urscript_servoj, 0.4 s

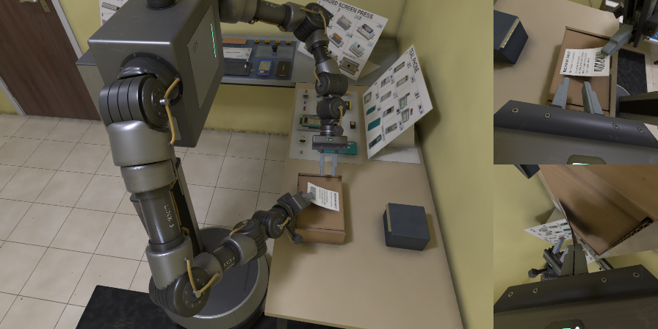R joints 13 36 -66 102 3 -6 -36, 418 -31 114, 53 78 -34, -53 -1 -85, 0. L joints 67 31 -111 94 -20 2 -126, 476 71 126, 4 -71 -71, -100 -2 -3, 26. Torso joints 932. Base. Camera 376 -703 981, -15 67 -73, 99 16 -5
servoj([0.2242, 0.6264, -1.1596, 1.7823, 0.0489, -0.1040, -0.6267]) # right
rq_move(254) # right
servoj([1.1768, 0.5416, -1.9351, 1.6325, -0.3461, 0.0348, -2.2067]) # left
rq_move(195) # left
set_torso([0.932])
set_base([0.000, 0.000, 0.0000])

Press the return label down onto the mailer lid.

servoj([0.1991, 0.5975, -1.1696, 1.6992, 0.0697, -0.0386, -0.6570]) # right
servoj([1.1368, 0.4090, -1.9152, 1.5450, -0.3465, -0.0079, -2.1774]) # left
set_base([0.000, 0.000, 0.0001])
